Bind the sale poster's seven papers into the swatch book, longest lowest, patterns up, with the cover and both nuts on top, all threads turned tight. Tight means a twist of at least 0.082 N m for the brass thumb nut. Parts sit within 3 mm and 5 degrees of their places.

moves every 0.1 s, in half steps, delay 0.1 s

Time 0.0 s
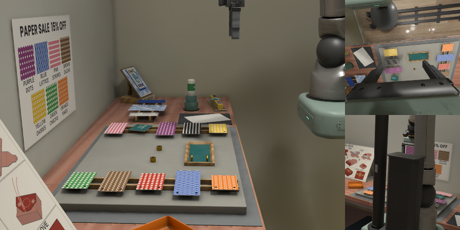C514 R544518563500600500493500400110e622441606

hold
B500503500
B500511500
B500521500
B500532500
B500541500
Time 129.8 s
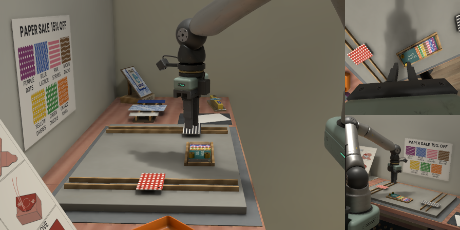C514 R512571518500600500547500588022e580473473

hold
hold
hold
hold
hold
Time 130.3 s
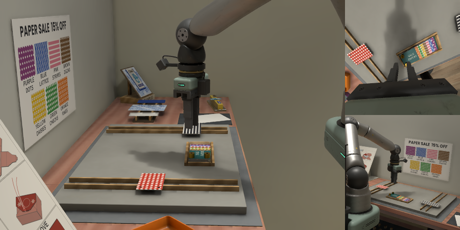C514 R512571518500600500547500588022e580473473

done
